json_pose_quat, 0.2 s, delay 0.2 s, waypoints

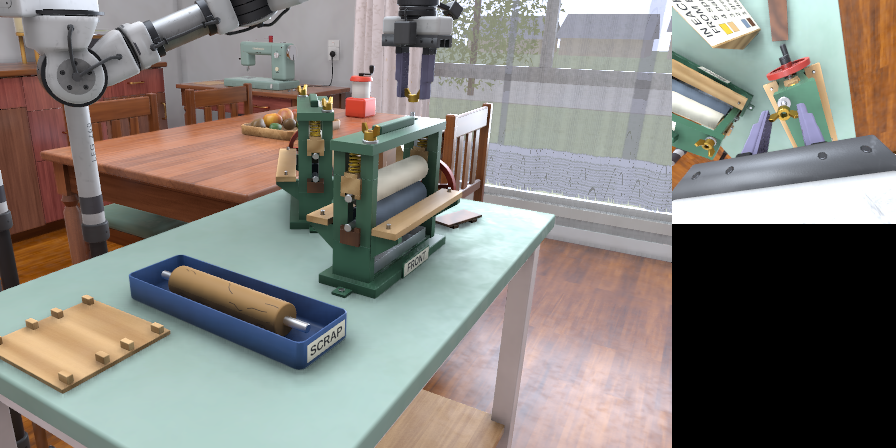R 839 113 1126, 0 0 -100, 90 -44 0, 36. Base. Camera 965 -887 1229, -24 91 -33, 97 26 1
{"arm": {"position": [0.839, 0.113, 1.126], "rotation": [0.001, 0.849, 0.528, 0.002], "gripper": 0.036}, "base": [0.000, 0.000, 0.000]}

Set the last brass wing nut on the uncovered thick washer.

{"arm": {"position": [0.840, 0.114, 1.107], "rotation": [0.000, 0.850, 0.527, 0.003], "gripper": 0.000}, "base": [-0.001, 0.000, 0.000]}
